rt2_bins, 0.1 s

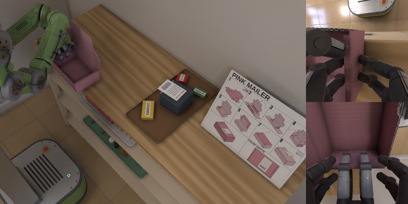R 432 88 949, 2 28 -96, -100 7 0, 75, tips 18 -46 147, 18 46 147, -18 46 146, -18 -46 147. L 437 106 896, -1 -35 -94, 6 93 -35, 4, tips 18 8 141, 18 -12 143, -18 -12 144, -18 8 141. Base. Camera -74 -1092 2110, 42 43 -80, 71 -70 0

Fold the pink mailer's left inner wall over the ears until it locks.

0 128 127 126 128 128 128 103 128 128 128 128 128 128 128 128 128 128 128 128 128 128 128 128 128 128 255 128 128 128 128 128 128 128 128 128 128 128 128 128 128 128
